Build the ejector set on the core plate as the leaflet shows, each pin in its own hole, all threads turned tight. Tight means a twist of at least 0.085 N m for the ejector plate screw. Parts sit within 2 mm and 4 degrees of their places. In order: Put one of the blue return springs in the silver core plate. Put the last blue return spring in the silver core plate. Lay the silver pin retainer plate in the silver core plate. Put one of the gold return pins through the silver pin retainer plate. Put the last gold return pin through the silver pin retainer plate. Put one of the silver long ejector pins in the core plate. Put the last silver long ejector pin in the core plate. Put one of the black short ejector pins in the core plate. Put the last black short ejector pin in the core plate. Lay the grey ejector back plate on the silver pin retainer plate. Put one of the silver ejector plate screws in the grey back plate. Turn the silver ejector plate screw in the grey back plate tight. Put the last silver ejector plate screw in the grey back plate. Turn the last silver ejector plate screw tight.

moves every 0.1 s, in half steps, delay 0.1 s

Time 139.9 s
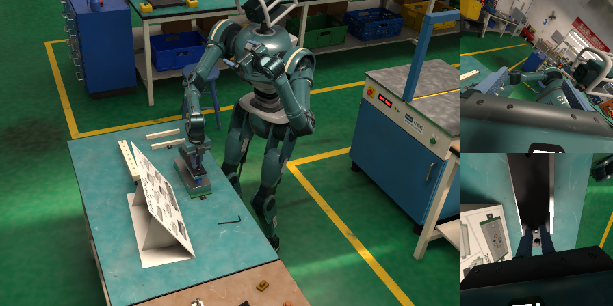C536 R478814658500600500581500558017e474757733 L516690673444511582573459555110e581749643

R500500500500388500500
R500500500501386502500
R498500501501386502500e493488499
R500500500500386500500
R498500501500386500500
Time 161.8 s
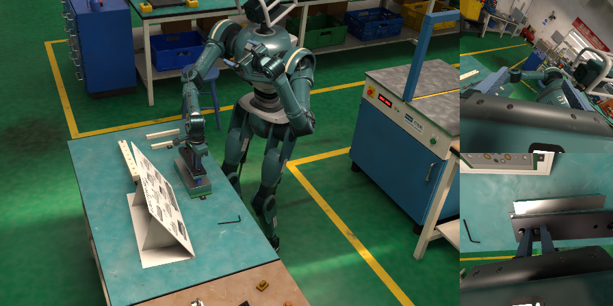C536 R478815658500600500440500580017e472753732 L516690673444511582573459555110e581749643

R498502501500396500500
R500502500500402500483
R500502500500436500500
R499502498498472501500
hold
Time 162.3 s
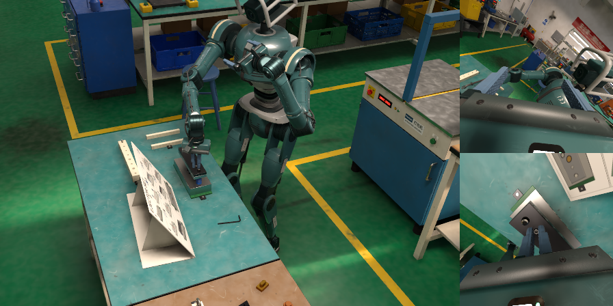C536 R478815658501600501401500510009e471752732 L516690673444511582573459555110e581749643

hold
hold
hold
R502502499500540500500
R501502497500580500500e502498499
R502502499500598500500
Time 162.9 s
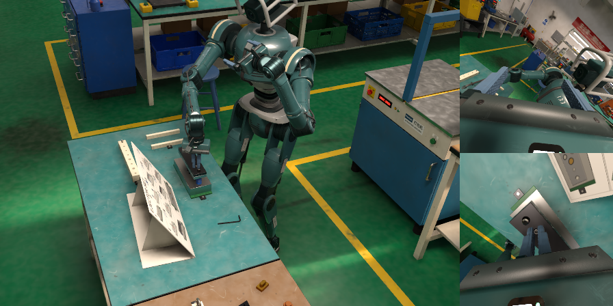C536 R478815658500600500401500516009e471753732 L516690673444511582573459555110e581749643

R502500499499598498500
R502500499499596498500
R502500499499596498500
R502500499499596498500
R502500499499592498500
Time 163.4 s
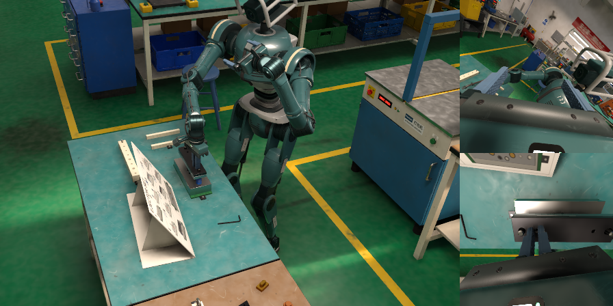C536 R478815658500600500442500581009e472754732 L516690673444511582573459555110e581749643

R502500499500558500500
R499500498500524500500
hold
hold
R499500498500544500500e498496501
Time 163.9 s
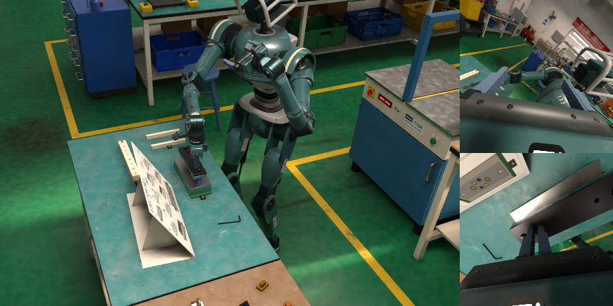C536 R478815658500600500490500599009e473755732 L516690673444511582573459555110e581749643

R499500498500588500500
R499500498500610500500
R502500499497610499500
R501500497498610501500
R500500500500604500500e503504501
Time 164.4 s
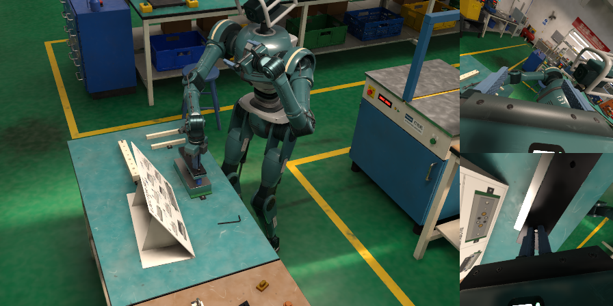C536 R478815658500600500557500582009e473756732 L516690673444511582573459555110e581749643

R500500500500568500500
R500500500500528500500
hold
hold
R500500500500500500511
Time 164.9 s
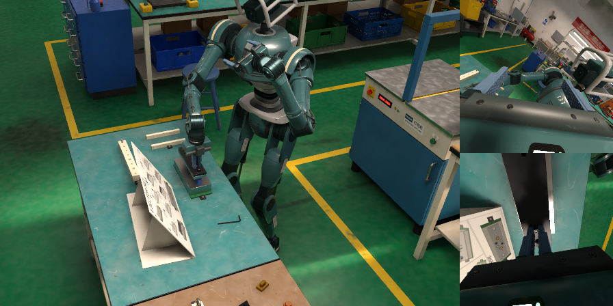C536 R478815658500600500589500545009e474756732 L516690673444511582573459555110e581749643

hold
hold
hold
R500500500500492500500
R500500500500454500500
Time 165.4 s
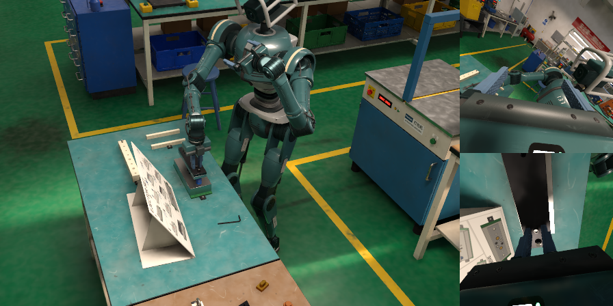C536 R478815658500600500589500545020e474756732 L516690673444511582573459555110e581749643

R500498500500412500500
R498496501500392500500
R498496501500388500500
R500496500500386500500e491486499
R500496500501386502500
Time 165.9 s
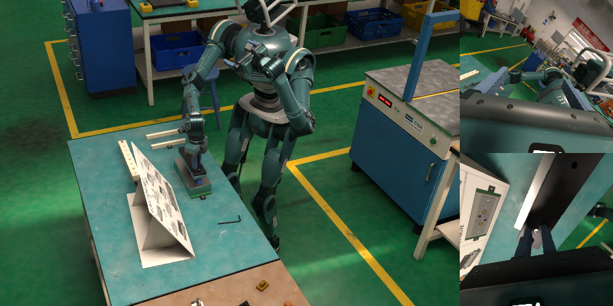C536 R478814658500600500537500593020e473755732 L516690673444511582573459555110e581749643

R500496500501386502500
R503496501500386500500
R500496500500386500500
R498496501500388500500
R500496500500388500500e495486498
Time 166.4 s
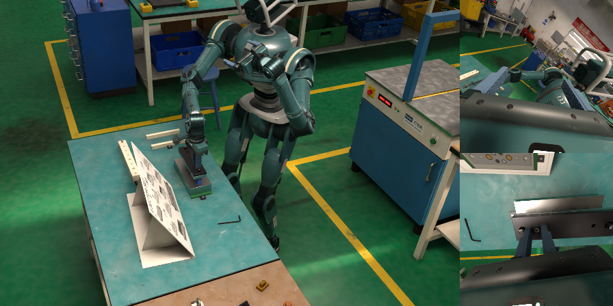C536 R478813658500600500439500579020e471753732 L516690673444511582573459555110e581749643

R500496500501386502500
R500496500501386502500
R502496499500386500500
R500496500500388500500
R500498500500388500500
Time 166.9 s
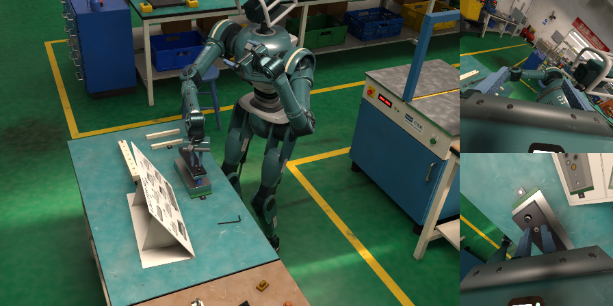C536 R478812658500600500401500489020e470751732 L516690673444511582573459555110e581749643

R501498502500386500500e494490500
R500496500500394500500
R498496501501432502500
hold
R502500499500496500500
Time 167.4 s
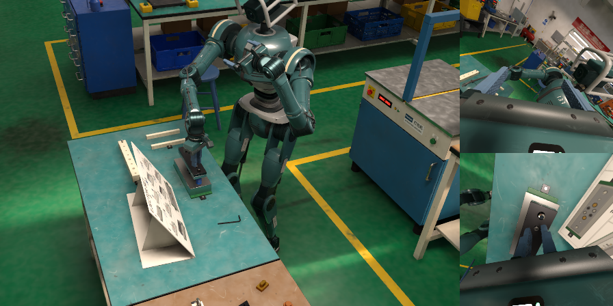C536 R478811658500600500444500417020e470749732 L516690673444511582573459555110e581749643

hold
R500500500
hold
R497490503
R492478507500502500500
R475474519500506500500
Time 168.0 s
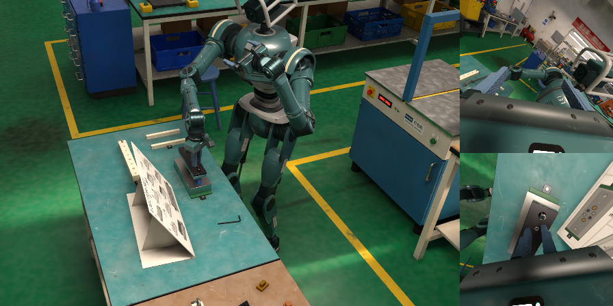C536 R478811658500600500448500415020e469748732 L516690673444511582573459555110e581749643

R457480533500508500500
R433496549500512500500
R421512560500516500500e427508560
R414520565500518500500
R414520565500518500500
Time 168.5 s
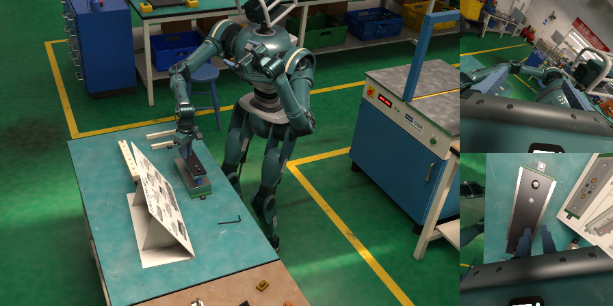C536 R467807666500600500442500419020e455749742 L516690673444511582573459555110e581749643

R413520568502518499500
R413520568502518499500
R412520566500518500500
R414520565500518500500
R414520565500518500500e468500565
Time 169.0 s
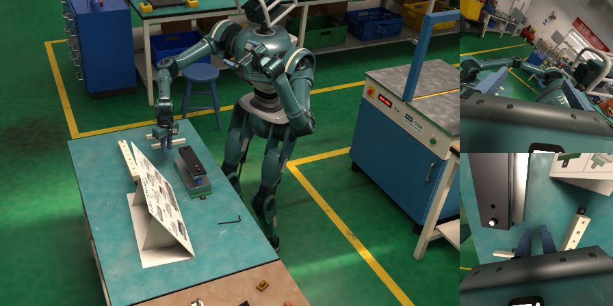C536 R442813685500600500428500431020e441752760 L516690673444511582573459555110e581749643

R414520565500518500500e472496559
R415520567500516500500
R413520568500516500500
R412518566500518500500
R413518563500518500500
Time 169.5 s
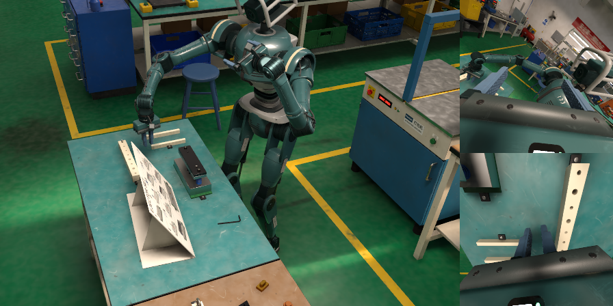C536 R420818703500600500418500443020e434752776 L516690673444511582573459555110e581749643

R414520565500518500500
R412520566500518500500
R416520564500518500500
R423518560500516500500
R441514546500512500500
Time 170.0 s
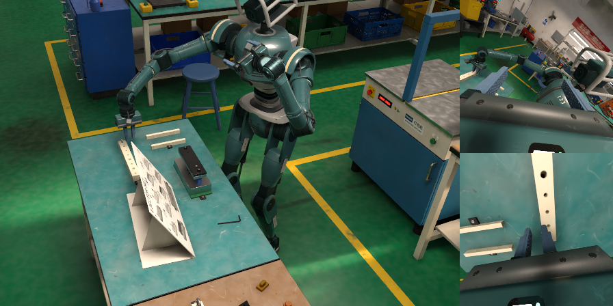C536 R397823720500600500410500457020e432753785 L516690673444511582573459555110e581749643

R460508529501508502500
R481504512
hold
R500498500500500500500
R500498500
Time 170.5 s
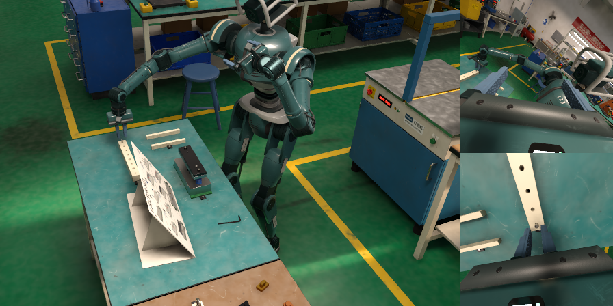C536 R388825727500600500407500463020e432754786 L516690673444511582573459555110e581749643

hold
hold
hold
hold
R502516499
R501532497e504506488
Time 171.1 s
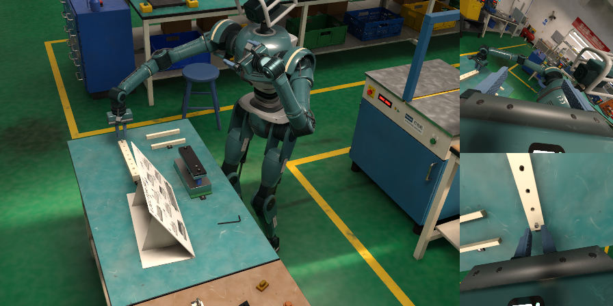C536 R388825727500600500407500463020e432754786 L516690673444511582573459555110e581749643

R499534498
R499524498
R500514500
hold
hold
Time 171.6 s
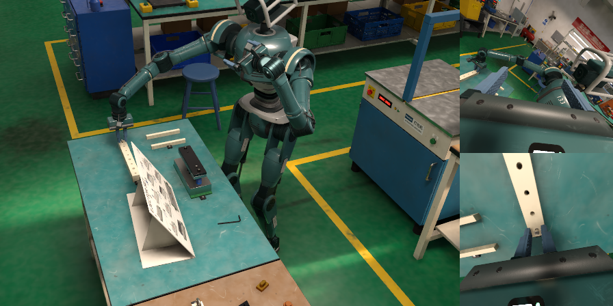C536 R388831727500600500407500463020e433755783 L516690673444511582573459555110e581749643

R502500499500500500480
hold
hold
hold
hold
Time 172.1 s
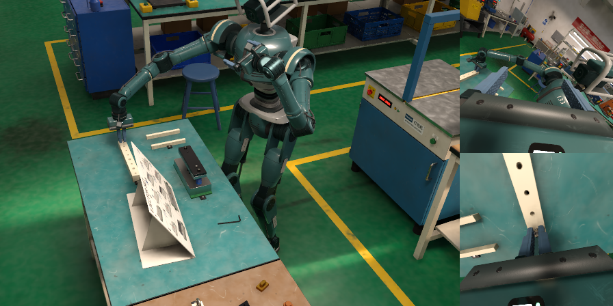C536 R388831727500600500407500463009e434755783 L516690673444511582573459555110e581749643

hold
R498488501
R502474499500498500500
R513458495500494500500
R527450487500486500500
R543454478500476500500
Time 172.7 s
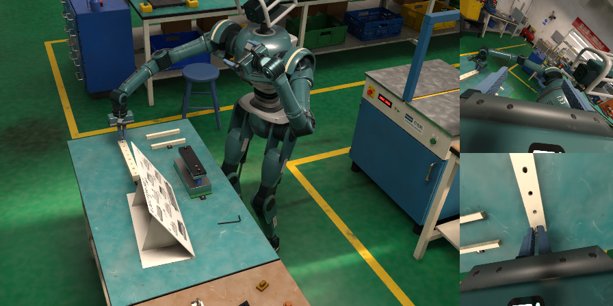C536 R390825726500600500408500460009e432754785 L516690673444511582573459555110e581749643

R560466467500468500500
R569474463500464500500
R573476462501462497500
R573476462501460497500
R573476462500460500500e500492483
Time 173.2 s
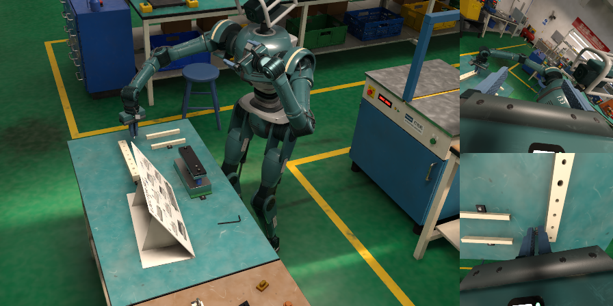C536 R406817718500600500425500434009e431751787 L516690673444511582573459555110e581749643

R571476462500462500500e500488483
R571476462500462500500
R573476462500462500500
R573476462500462500500
R571474462500460500500
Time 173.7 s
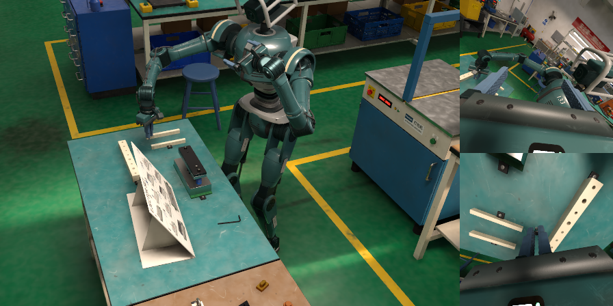C536 R425810707499600500452500412009e432749782 L516690673444511582573459555110e581749643

R571476462499460498500
R573476462501462497500
R573476462502462499500
R571478462500462500500
R571482462498462501500e516490455
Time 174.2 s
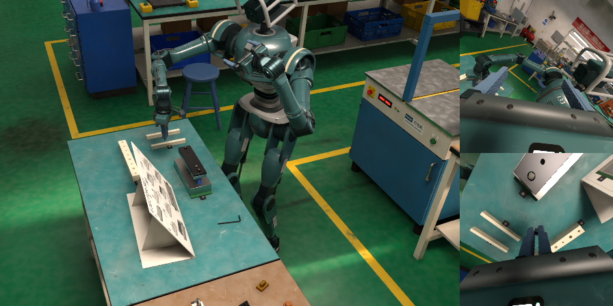C536 R442805698500600501482501402009e434748772 L516690673444511582573459555110e581749643

R571494462500462500500e520492453
R571506462500462500500
R569514463500464500500
R564518465500466500500
R548514474499474498500
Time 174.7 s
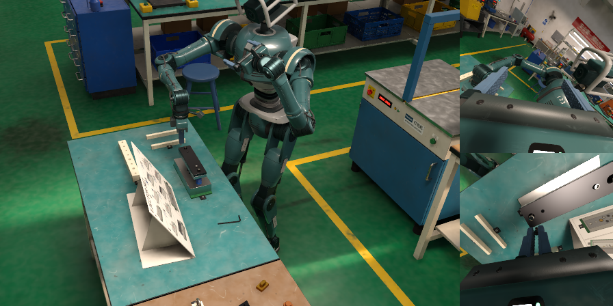C536 R462804687500600500520501402009e440748760 L516690673444511582573459555110e581749643

R530510483497484499500
R514504492498492501500
R506502498
hold
hold
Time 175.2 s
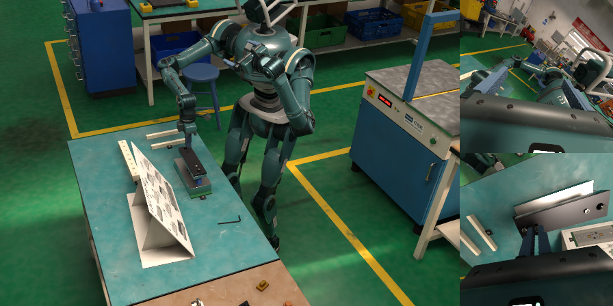C536 R468806684500600500531500405009e444749755 L516690673444511582573459555110e581749643

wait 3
R500508500
R500516500
R500522500
R500524500
R500524500
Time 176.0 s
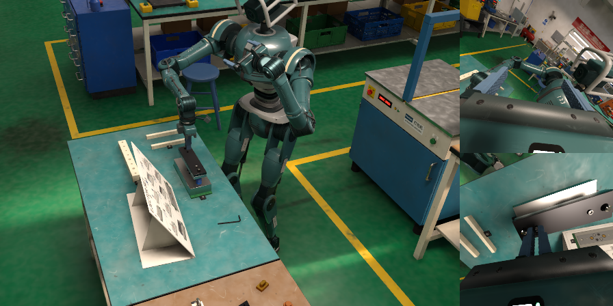C536 R468810684500600500531500405009e444750755 L516690673444511582573459555110e581749643

R500520500
R500514500
R500510500
hold
R500504500
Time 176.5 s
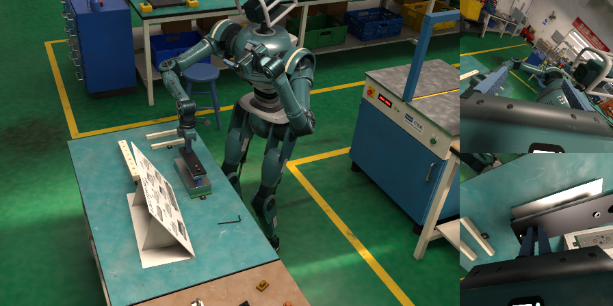C536 R468813684500600500531500405009e445752755 L516690673444511582573459555110e581749643

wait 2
R500504500499544498500
R499504498501588497500
R500504500501610497500e504510498
R500504500500612500500
R500502500500612500500
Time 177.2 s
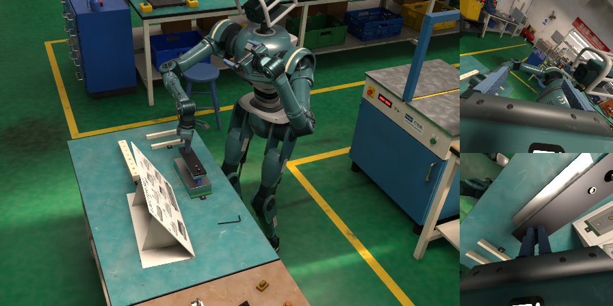C536 R468813684500600500482500402009e445754755 L516690673444511582573459555110e581749643

R501502502502612499500
R501502502501612497500
R502502504501612497500
R502502504501612497500
R502502504501612497500e507516501
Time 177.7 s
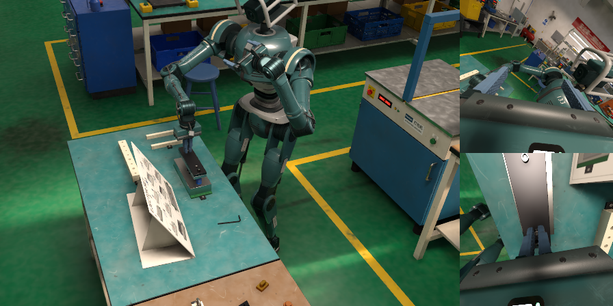C536 R468814684500600499411500454009e447759756 L516690673444511582573459555110e581749643

R504502505501612497500
R504502505501610497500
R504500505501610497500
R506500504501610497500
R506500504501612497500e513520501
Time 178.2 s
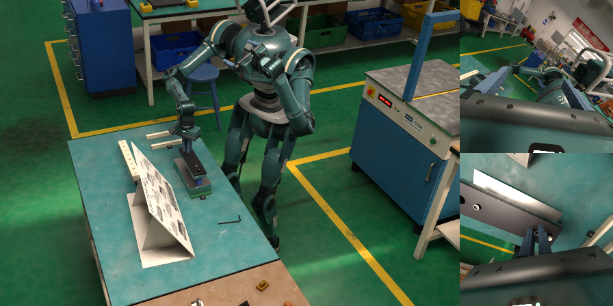C536 R467814684499600499413500549009e449763756 L516690673444511582573459555110e581749643

R507500501500612496500
R507500501500612496500
R507500501498610496500
R508500499498612496500e517522500
R508498499498612496500
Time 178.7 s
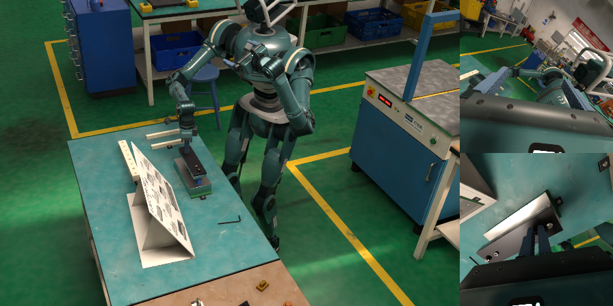C536 R467814684499600500505500600009e453769757 L516690673444511582573459555110e581749643

R507498497499610498500
R507498495499604498500
R507498495499568498500
R506498493497528499510
R504498494497508499508
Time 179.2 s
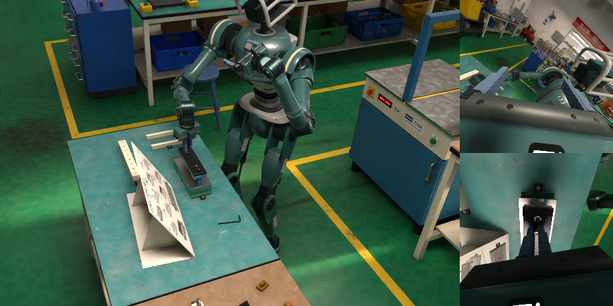C536 R467814685499600501580500560009e458775756 L516690673444511582573459555110e581749643

R503500497499496498500
R500500500499458498500
R498500501500414500500e476478503
R498500501500390500500
R501500502500386500500
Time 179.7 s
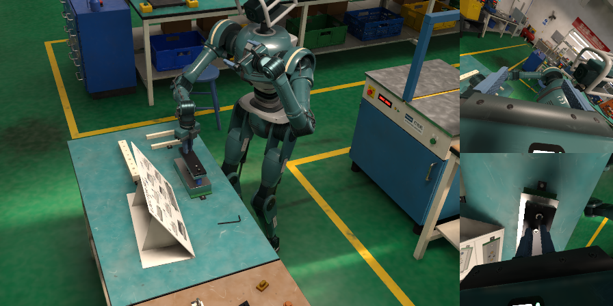C536 R468814684500600500561500579017e456773756 L516690673444511582573459555110e581749643

R501500502500386500500
R500498500500386500500
R500500500500384500500e480472499
R500500500498386501500
R500500500499386503500
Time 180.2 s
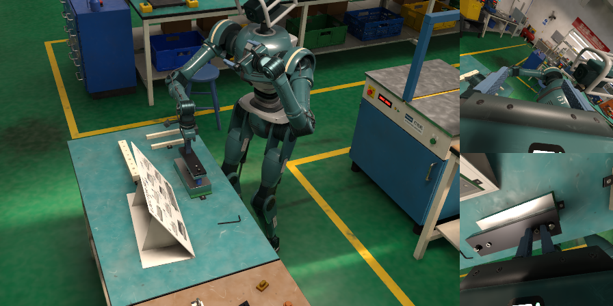C536 R468814684500600500463500593017e451767756 L516690673444511582573459555110e581749643

R500500500501386502500
R500500500500386500500
R500500500500386500500
R500500500500386500500e488474496
R500500500501386502500
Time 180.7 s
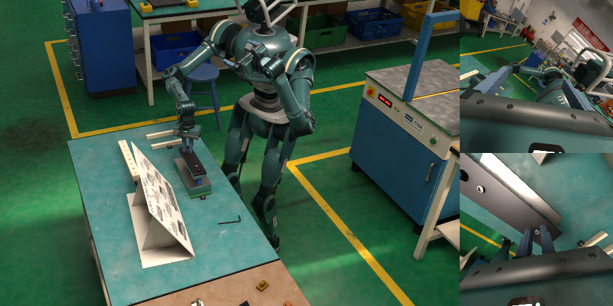C536 R468814684500600500401500515017e448761756 L516690673444511582573459555110e581749643

R500500500501386502500
R501500502500384500500
R500500500500386500500
R500500500500386500500
R500500500501386502500
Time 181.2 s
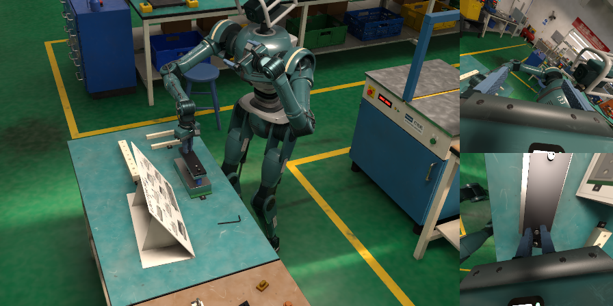C536 R468814684500600500436500423017e446756756 L516690673444511582573459555110e581749643

R500500500500386500500e494478496
R500500500500386500500
R498500501500386500500
R500500500500384500500
R500500500500384500500
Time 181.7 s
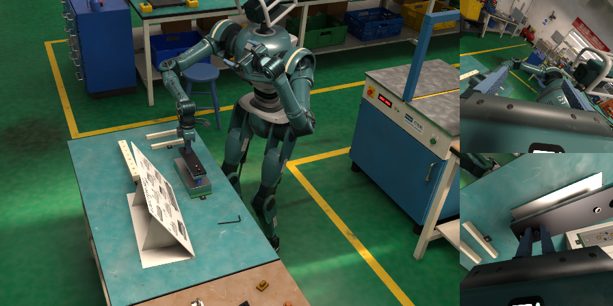C536 R468814684500600500524500403017e445752755 L516690673444511582573459555110e581749643

R500500500498386501500
R500500500498386501500
R500500500500386500500e497482497
R500500500500392500483
R500500500500430500500
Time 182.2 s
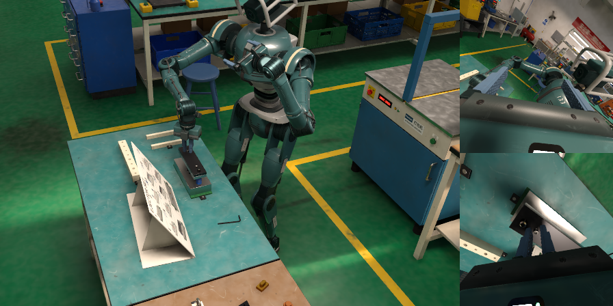C536 R468814684500600500598500481017e444749754 L516690673444511582573459555110e581749643

R501500502500470500500
R503500501
hold
hold
R503500501500546500500
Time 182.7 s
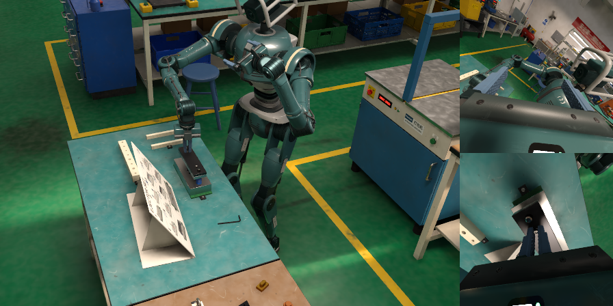C536 R467814684500600500599500514009e444747754 L516690673444511582573459555110e581749643

R503500501500592500500
R503500501499614498500
R503500501499616498500e502508499
R503500501501616497500
R503500501501616497500
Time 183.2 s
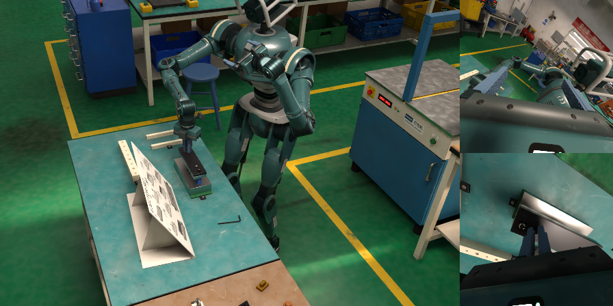C536 R467814684499600500583500445009e444749755 L516690673444511582573459555110e581749643

R503500501499616498500
R503500501500616500500
R503500501502616499500
R502500499501616497500e504512500
R502500499499616498500
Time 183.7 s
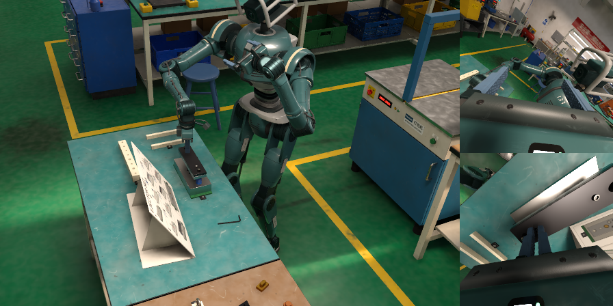C536 R467814684499600500505500400009e445753755 L516690673444511582573459555110e581749643

R502500499499616498500
R502500499499614498500
R502500499499614498500
R502500499499614498500
R502500499499614498500e507514501
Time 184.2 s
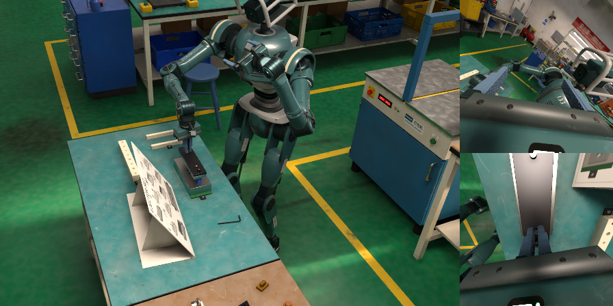C536 R467814684500600500411500454009e446758756 L516690673444511582573459555110e581749643

R502500499499614498500
R502500499499614498500
R502500499499614498500
R502500499499612498500
R502500499499614498500e511520500
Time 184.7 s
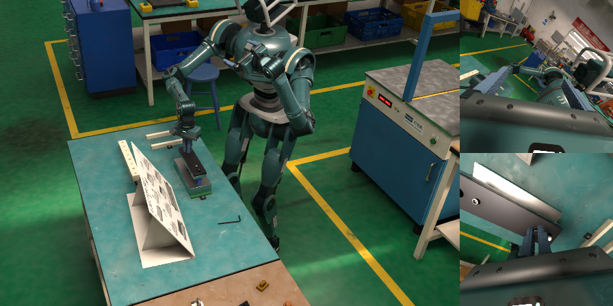C536 R467814684499600500415500552009e449763756 L516690673444511582573459555110e581749643

R502500499499614498500
R502500499499614498500
R502500499499614498500
R502500499499614498500e517522500
R502500499499614498500
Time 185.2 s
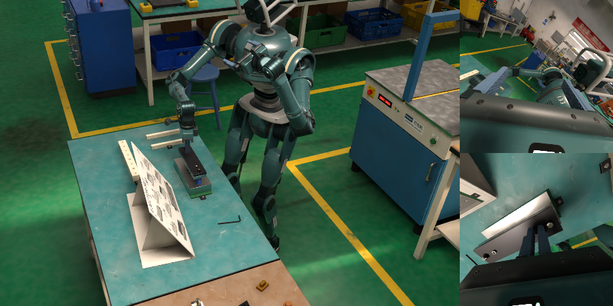C536 R467814684499600500491500600009e453769757 L516690673444511582573459555110e581749643

R501500497499614498500
R501500497499606498500
R501500497497570499500
R501498497498530501510
R501498497500508500509
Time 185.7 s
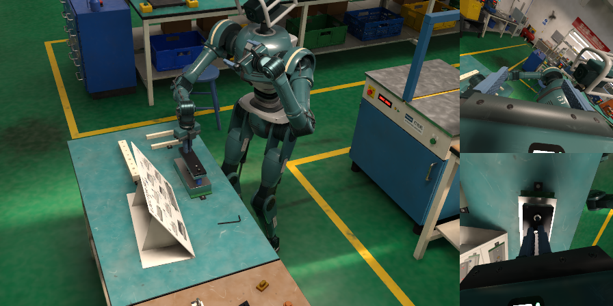C536 R467814684500600500580500560009e458775757 L516690673444511582573459555110e581749643

R502500499500496500500
R500502500500456500500e484484502
R498500501500412500500
R498498501500390500500
R501500502500384500500
